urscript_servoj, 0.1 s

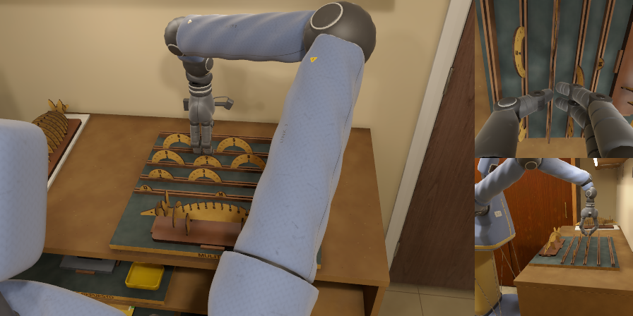R joints 117 16 -119 88 -72 30 -22, 822 -43 101, -7 -1 -100, -100 -1 7, 3, tips 0 -12 173, 15 13 176, -15 13 176. Torso joints 586. Base. Camera -147 -307 905, 75 14 -65, 15 -99 -4
servoj([2.0503, 0.2839, -2.0854, 1.5406, -1.2536, 0.5292, -0.3776])
rq_move(250)
set_thumb([0.000, -0.012, 0.173])
set_index([0.015, 0.013, 0.176])
set_middle([-0.015, 0.013, 0.176])
set_torso([0.586])
set_base([0.000, 0.000, 0.0000])

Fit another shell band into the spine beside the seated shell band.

servoj([2.0201, 0.2817, -2.0881, 1.5446, -1.2371, 0.4892, -0.3550])
rq_move(232)
set_thumb([0.000, -0.019, 0.176])
set_index([0.015, 0.017, 0.178])
set_middle([-0.015, 0.018, 0.178])
set_base([0.000, 0.000, 0.0002])
